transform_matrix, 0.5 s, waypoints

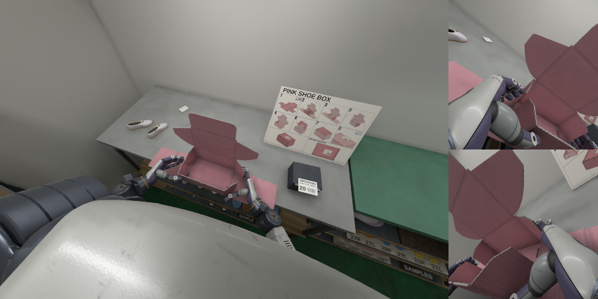R 372 93 893, 1 99 -15, 100 -1 5, 96, tips 15 -36 106, 21 130 107, 4 130 108, -13 131 105, -31 126 81. L 336 317 935, 44 -87 -23, -89 -45 -1, 81, tips 14 2 124, 21 -94 125, 4 -94 125, -12 -95 121, -27 -93 108. Base. Head 21 56. Camera 113 24 1531, 53 20 -82, 35 -94 0
right matrix: -0.048 0.999 0.015 0.372 0.154 -0.007 0.988 0.093 0.987 0.049 -0.153 0.893; gripper: 0.096; thumb: 0.015 -0.036 0.106; index: 0.021 0.130 0.107; middle: 0.004 0.130 0.108; ring: -0.013 0.131 0.105; little: -0.031 0.126 0.081
left matrix: 0.098 -0.891 0.443 0.336 -0.204 -0.454 -0.867 0.317 0.974 -0.005 -0.226 0.935; gripper: 0.081; thumb: 0.014 0.002 0.124; index: 0.021 -0.094 0.125; middle: 0.004 -0.094 0.125; ring: -0.012 -0.095 0.121; little: -0.027 -0.093 0.108
base: 0.000 0.000 0.000
head: 0.359 0.971

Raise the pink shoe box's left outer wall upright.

right matrix: 0.013 1.000 0.015 0.371 0.084 -0.016 0.996 0.094 0.996 -0.012 -0.085 0.880; thumb: 0.017 -0.034 0.110; index: 0.022 0.130 0.107; little: -0.037 0.129 0.074
left matrix: 0.101 -0.890 0.444 0.343 -0.203 -0.456 -0.867 0.318 0.974 -0.003 -0.227 0.935; gripper: 0.079; thumb: 0.016 0.000 0.124; index: 0.021 -0.095 0.125; little: -0.028 -0.096 0.107
